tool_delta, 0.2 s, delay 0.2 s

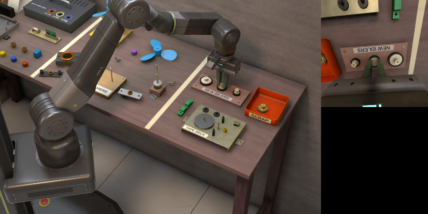R 197 1308 1448, 0 100 0, -85 0 53, 14. Base. Camera 1341, -1 70 71, 100 2 0

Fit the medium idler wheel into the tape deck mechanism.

R507497460500500500486
